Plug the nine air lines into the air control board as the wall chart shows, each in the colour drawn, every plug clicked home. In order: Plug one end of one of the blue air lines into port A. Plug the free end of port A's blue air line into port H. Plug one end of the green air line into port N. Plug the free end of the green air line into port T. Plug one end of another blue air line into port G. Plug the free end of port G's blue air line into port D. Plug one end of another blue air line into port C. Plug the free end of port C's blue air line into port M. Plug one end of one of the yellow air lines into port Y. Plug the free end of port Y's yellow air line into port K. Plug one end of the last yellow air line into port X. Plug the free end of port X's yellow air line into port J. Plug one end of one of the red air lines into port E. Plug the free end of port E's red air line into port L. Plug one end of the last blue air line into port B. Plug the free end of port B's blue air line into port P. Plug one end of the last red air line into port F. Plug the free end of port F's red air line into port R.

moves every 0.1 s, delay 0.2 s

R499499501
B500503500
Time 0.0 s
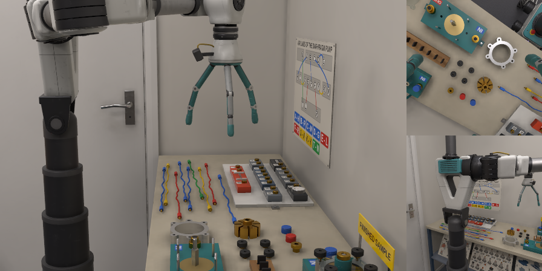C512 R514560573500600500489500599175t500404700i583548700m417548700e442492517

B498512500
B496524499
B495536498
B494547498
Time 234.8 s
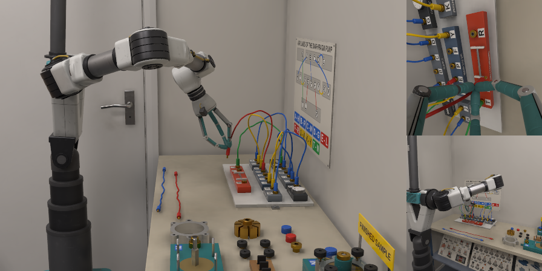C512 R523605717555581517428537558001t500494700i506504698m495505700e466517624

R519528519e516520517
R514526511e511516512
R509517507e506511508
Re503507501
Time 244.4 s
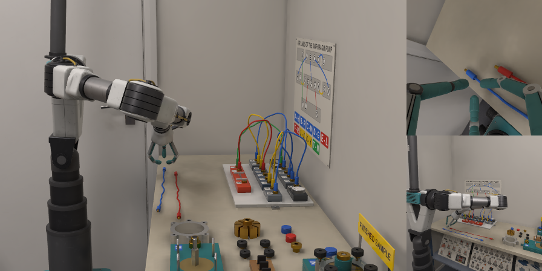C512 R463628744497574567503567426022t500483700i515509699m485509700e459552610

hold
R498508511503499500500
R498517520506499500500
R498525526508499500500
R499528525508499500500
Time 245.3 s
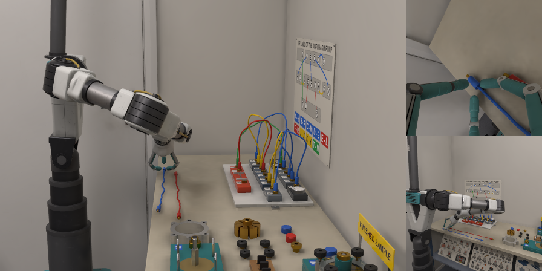C512 R462638753495567574504574433022t500483700i515509699m485509700e462563616

hold
Ri501504502
Ri502505502m499506502
Ri502506503m499507502
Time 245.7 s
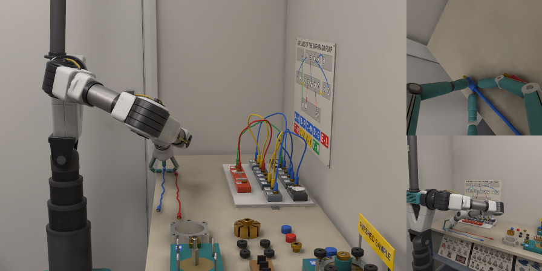C512 R462640754496567574504574433018t500483700i514505698m486504698e462564616

Ri503507503m499508502
Ri503508503
Rm498509502
Ri493499501m508499501
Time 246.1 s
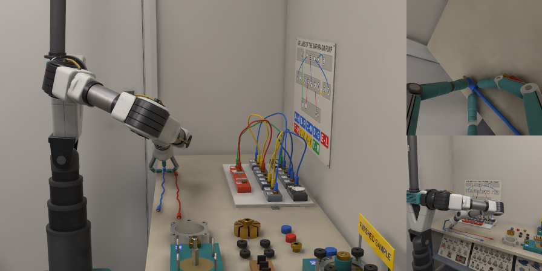C512 R462640754496567574504575433018t500483700i513505699m486505699e462564616

Ri488499501m512500502
Ri487501502m513502502
Ri487504501m513505501
Ri489507499m512508499
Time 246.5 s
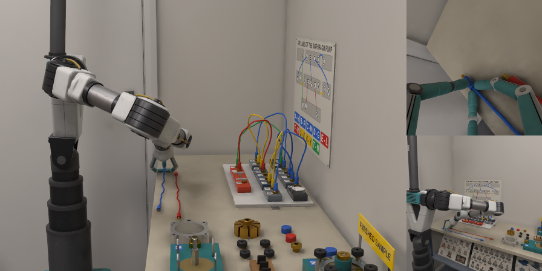C512 R462640754496567574504574433008t500483700i507501701m493501701e462564616

Ri491510496m511511497
hold
hold
hold
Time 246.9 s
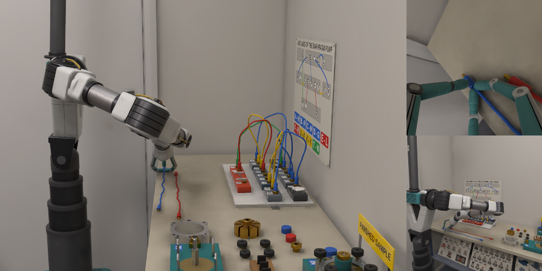C512 R462640754496567575504575434008t500483700i507504700m494503701e462564616

hold
Rt500505500i498499499m501499499
hold
Rt500505500
Rt500506498i492498497m508498497
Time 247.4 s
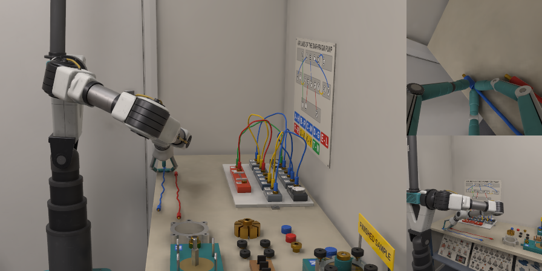C512 R462640754496567574504575433006t500486700i508501699m494501700e462564616

R498496499t500508497i489497496m511496496
R498486497e497490493
R501473494499499498500e495483489
R506462491498497495500e495474488
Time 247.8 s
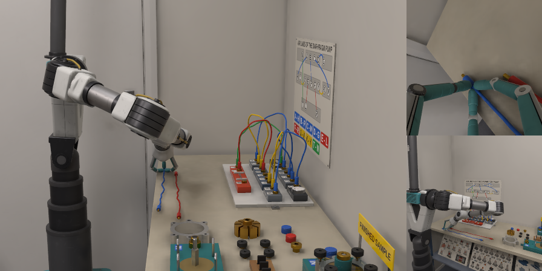C512 R462639753496567574504574433003t500490699i507502699m494502699e462563616

R514456488496494489500
R525455485492489482500
R534457484489485476500
R540461483486481472500
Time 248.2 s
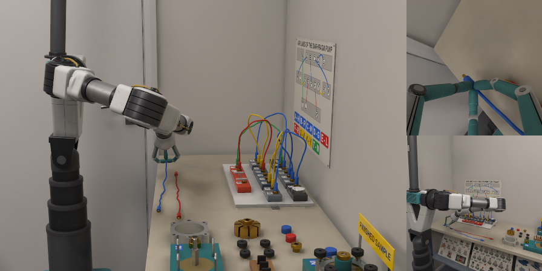C512 R467626749499570571516570431003t500490699i507502699m494502699e461553612

R543465483485480471500
R543468482484479471500e502466502
R542470480483478472500e501468503
R540471477482478473500e499470502
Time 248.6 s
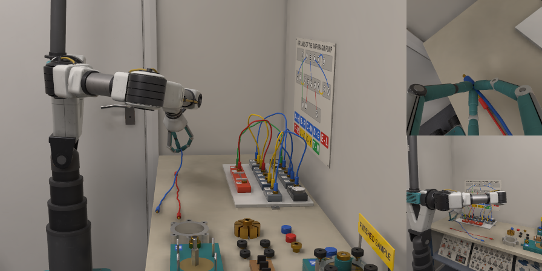C512 R482615742509580560552547429003t500490698i507502699m494502699e462541613

R538474474482477474500e496475499
R536477469481477475500e493477496
R534480465480477476500
R532482461479477477500
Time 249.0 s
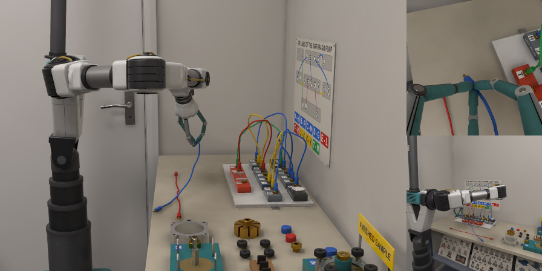C512 R496607732521586547580513441003t500490698i507502699m494502699e462532613

R530483459477476479500
R530485458476476480500
R530485457476476481500
R530485457475476482500e487486490
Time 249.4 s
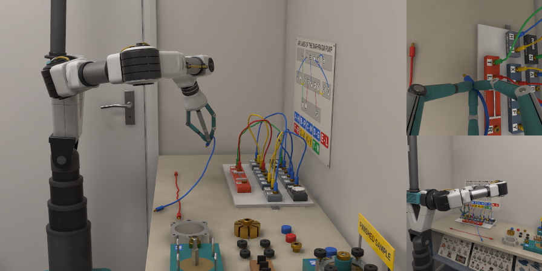C512 R508601718532589532592479466003t500490698i507502699m494502699e458526611

R532487459474476483500
R539489465474477484500
R548494476476480487500
R555501493482485490500
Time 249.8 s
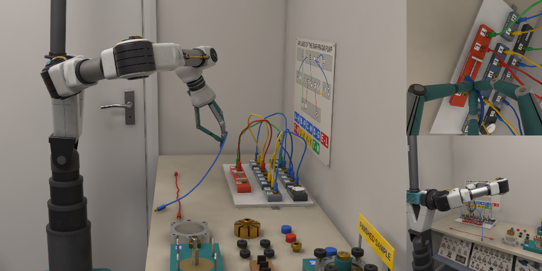C512 R520597702544588517589455502003t500490698i507502699m494502699e455522609

R558507510488490494500
R558513523e532502539
R556515530e533505543
R555515533
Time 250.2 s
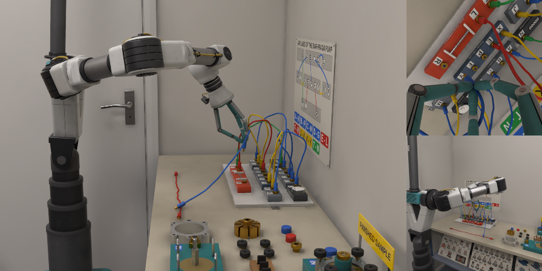C512 R540599702549587509584450523003t500490698i507502699m494501699e463521618

R554516534
R554518533
R551520531
R544523528
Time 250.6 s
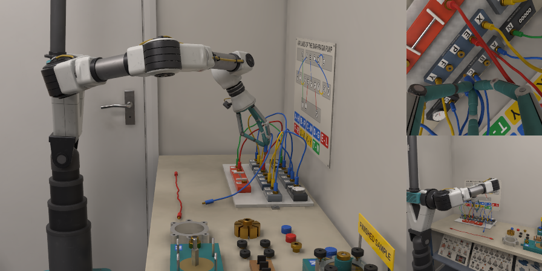C512 R559605713549587509584451523003t500490698i507502699m494501699e474525635

R534525523
R524525517
R515521510
R507512506
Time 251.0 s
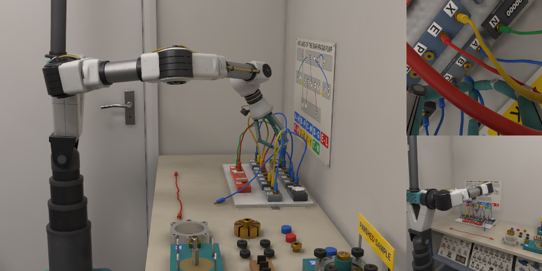C512 R573614721549587509584451523003t500490698i507502699m494501700e480532648

hold
R499500502500500499500
hold
hold
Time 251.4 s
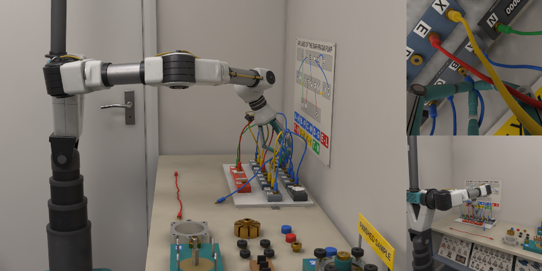C512 R575617722550586509583450523003t500490698i507502699m494501700e481534650

hold
R497503500501500497500
R495507499502500495500
R494509499503500494500
R495508499503500495500
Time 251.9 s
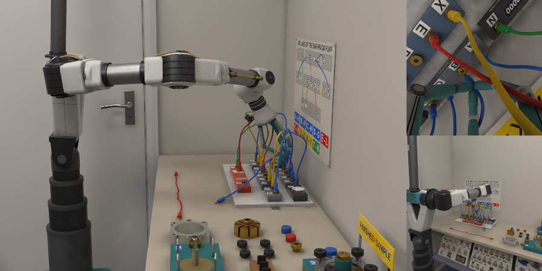C512 R575617722551585509582448523003t500490698i507502699m494501700e481535649

R497506500
R500505500
R502504500
R502503500
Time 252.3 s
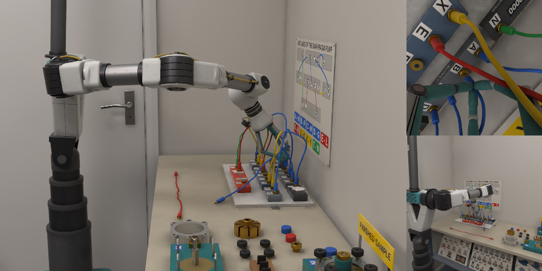C512 R574620722555582512580443521003t500490698i507502699m494501700e480536646

R500503501
R499504501
R498504501
hold
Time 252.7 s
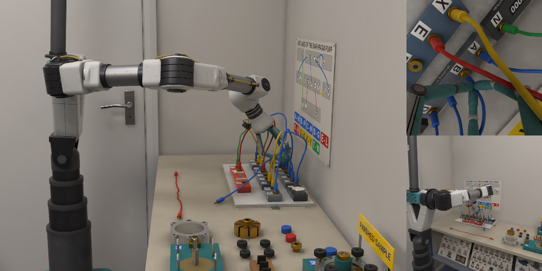C512 R575622722556582512580443521002t500491698i507502699m494502700e480537646

hold
R499503500
hold
hold
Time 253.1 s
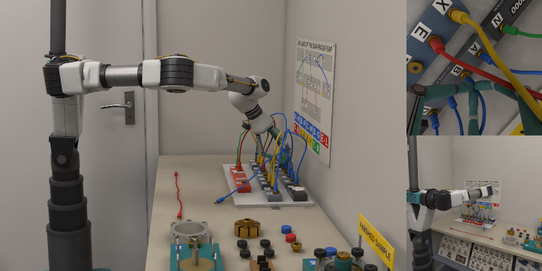C512 R574622722556582512579443521002t500492698i507502699m494502700e480537646

R500502500498500507500
R502502500496499514500
R504502501496499519500
R505502501496499521500i489495496m511495496
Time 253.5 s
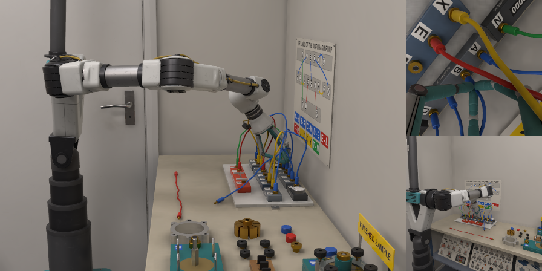C512 R574622722553584511581446521002t500492698i507503699m494502700e481538649

R504503501496499521500t500504498i488494495m512494495
R504503502496499520500t500505499i486493495m514493495
R501503502497499515500t500505498i485493494m515493494
Rt500506498i483492493m516492493
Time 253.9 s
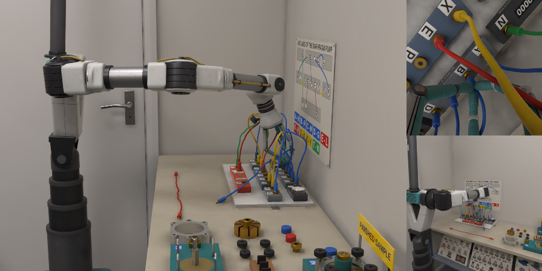C512 R576623721532594508591467524001t500493697i507503699m494502699e484541662

Rt500507497i482491492m518491492
Ri481490492m519490492
R497505500t500508497i479489491m521489491
Rt500509497i478489490m522489490
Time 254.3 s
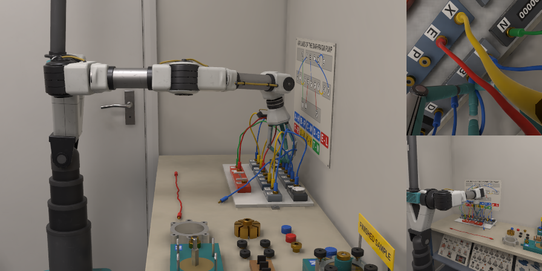C512 R576622722523597506594476525000t500495697i507503699m494502699e485542667

R497505501t500510496i477488489m523488489
R497505502t500511495i475487488m525487488
R496506502t500512495i474486488m526486487
R496509502t500513495i473486487m527486487
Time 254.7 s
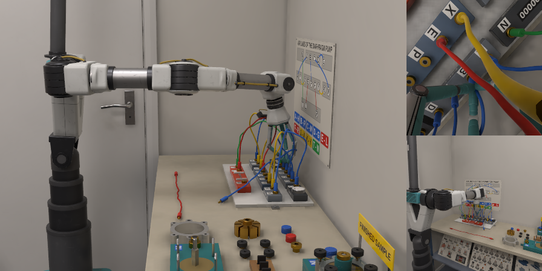C512 R576623722523597506594476525000t500495697i507503699m494502699e485542667

R496512502t500514495i471485486m529485486
R497514501t500508497i478489490m522489490
R497515501t500504499i483491493m517491493
R497516501i482491492m518491492
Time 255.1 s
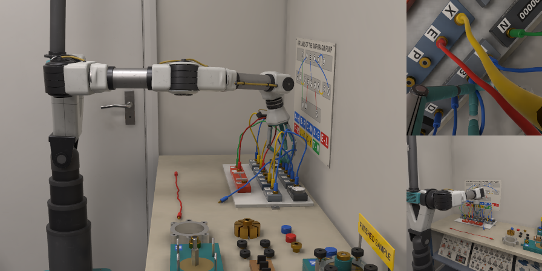C512 R575623722524597506594476525000t500496696i507503699m494503699e485543667

R497511501t500506498i481490491m520490491
R498508501i479489491m521489491
R498504501t500507497i478488490m522488490
R498500501t500509497i477487489m524487489
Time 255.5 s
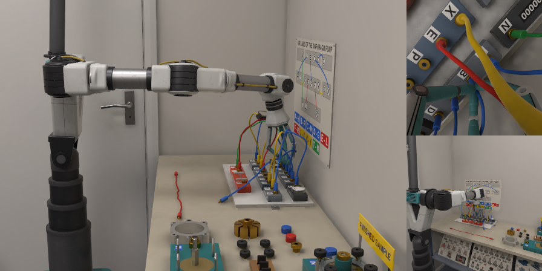C512 R575624722524597506594476525000t500496696i507503699m494503699e485543668

R498498501i475487488m525487488
R498497501t500511496i474486487m526486487
R497497501t500512495i473486486m528485486
Rt500513494i471485485m529485485
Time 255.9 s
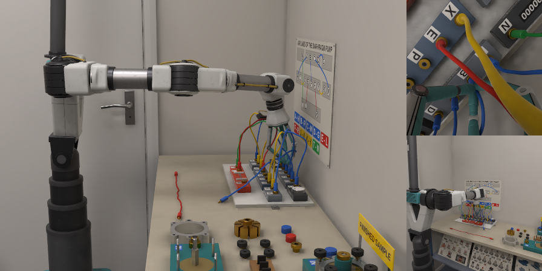C512 R575624722523597506594477525000t500496696i507503699m494502699e485543668

Rt500514494m530484484
Rt500515494i469484484m531483484
Rt500516493i468483483m532483482
Rt500517492i466482481m534482481
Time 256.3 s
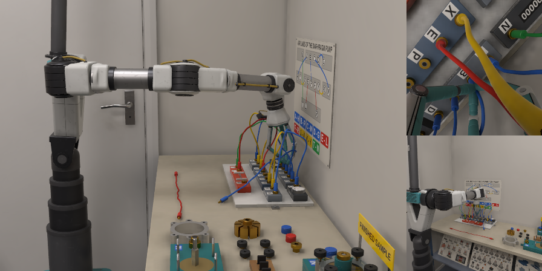C512 R575624722522597506594477525000t500496696i507503699m494502699e485543668

Rt500518492i465482481m535481480
Rt500515493i469484483m531483483
R498498501t500504499i484492492m516492492
Rt500492502i501502498m498503498
Rt500487503i508506500m491507500
R495496498t500486504i509507501m490508501
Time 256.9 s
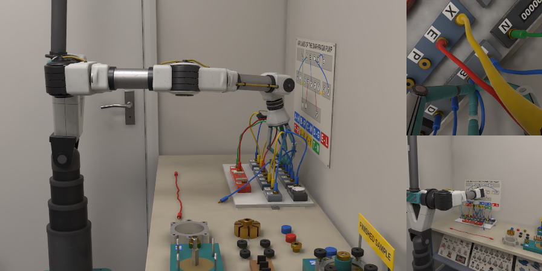C512 R575624722522597506594477525001t500494696i507502699m493502699e485543668

R489492494t500494502m491507501
R480489488i502502500m494505500
R471487482m496504500
R462485476t500501500i499500500
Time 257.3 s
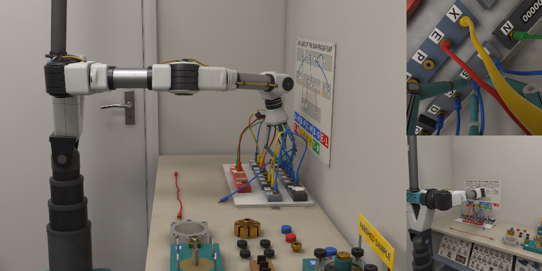C512 R572622720523597506594477525024t500482700i516509700m484510699e484541663

R455483470m499500501e485480444
R449483465m502498500
R445482463m503497500
R444482461
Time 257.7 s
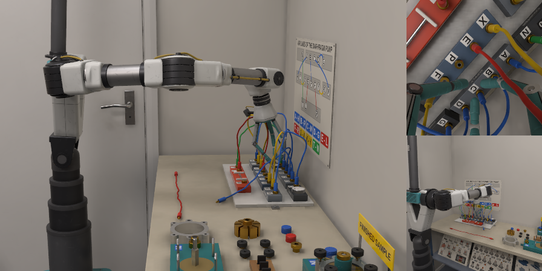C512 R559617711523597506594476525024t500483700i515509699m482511700e479534644

R444481460
R451484463500505503500
R463489469501515505500
R476495478502526507500
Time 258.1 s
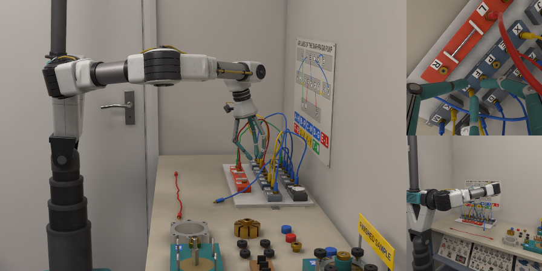C512 R541611697523597506594476524022t500483700i515509699m485509699e469529624

R486499486503534508500
R492502490502537509500e502499503
R495503492502539508500e505499507
R496504493501540507500e506498509
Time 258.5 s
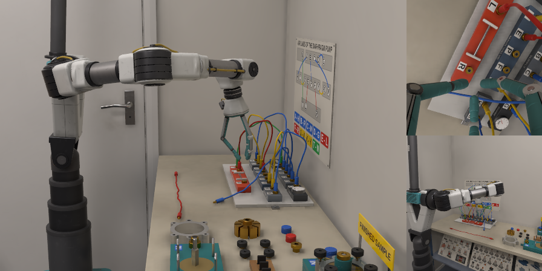C512 R534611690516599502598484490022t500483700i515509699m485509699e466529620

R496504494500540507500
R496504494499540506500
R496505494498540506500
R497505494498540505500
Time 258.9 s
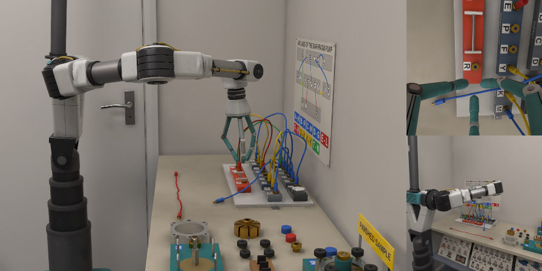C512 R532613687508600497584492446022t500483700i515509699m485509699e468528623

R497505495497540504500
R497505495496539504500
R497505495495539503500
R497505495494540503500e507499513
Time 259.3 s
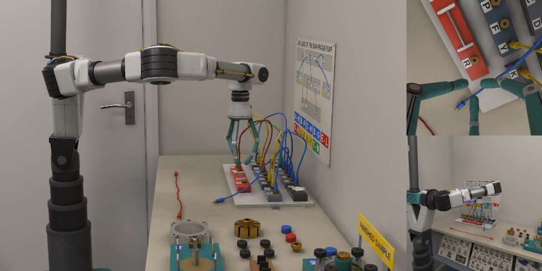C512 R531615685500600493551494414022t500483700i515509699m485509699e471528627

R497505495494540502500
R498504495493540502500
R497505495492539502500
R498505495491539501500
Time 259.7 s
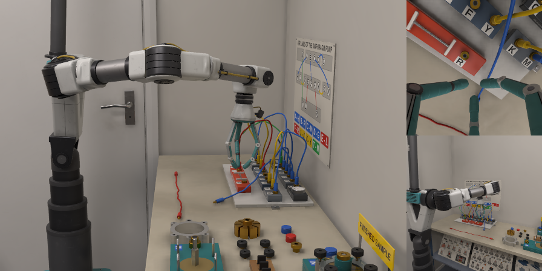C512 R530617683492599488507488401022t500483700i515509699m485509699e473528631

R497505495491539501500
R497505496490539500500
R497505495489539500500
R498505496488538499500
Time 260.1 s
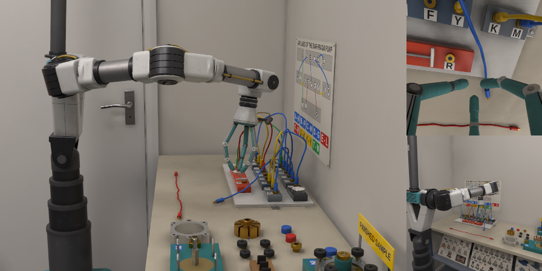C512 R529619680483597484463478410022t500483700i515509699m485509699e475529635

R497505495487538499500
R497506495487538498500e507505514
R497506495486538498500e507503516
R498505495485538497500e507504516
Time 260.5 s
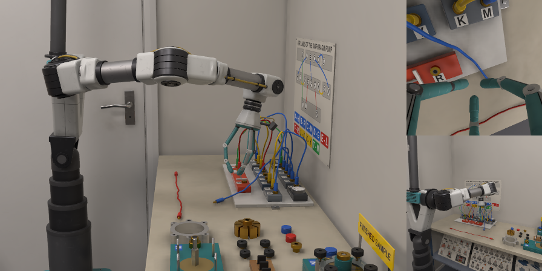C512 R528621678475595479428468439022t500483700i515509699m485509699e477531639

R498505496484537497500
R497505495483537497500
R497506495483536496500
R497506495483535496500
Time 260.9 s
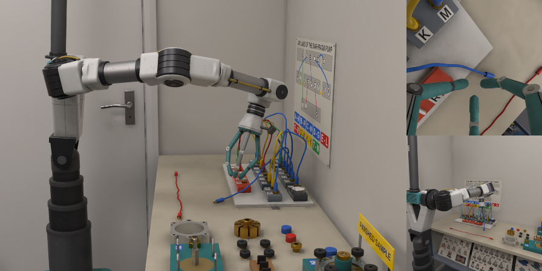C512 R527623676468591475409463482022t500483700i515509699m485509699e480532645

R497505496483533496500
R497504496484530496500
R498504497485526496500
R498502498489519497500
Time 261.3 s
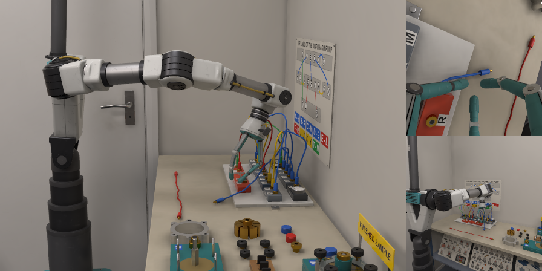C512 R526625674461588471409468525022t500483700i515509699m485509699e481535649

R498501499493511498500
hold
hold
hold
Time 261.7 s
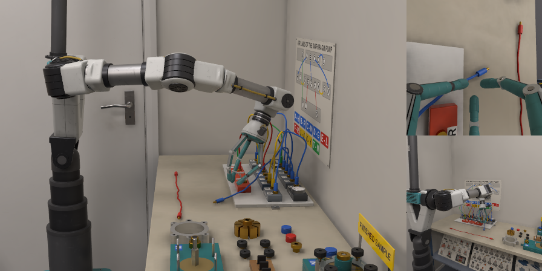C512 R526626673458586470414474544022t500483700i515509699m485509699e482536651

hold
R490507494500503500500
R482516488499506499500
R476525483499508499500
R477527483499508499500
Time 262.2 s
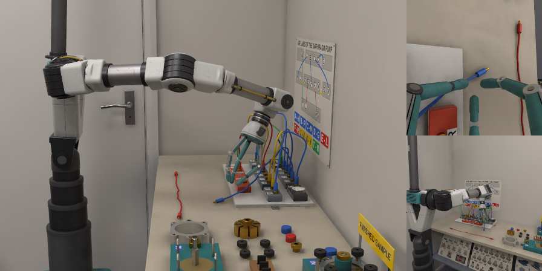C512 R524628671458586470415474546022t500483700i515509699m485509699e481537649

R483526488
R489522494500503500500
R495514499
R497507501
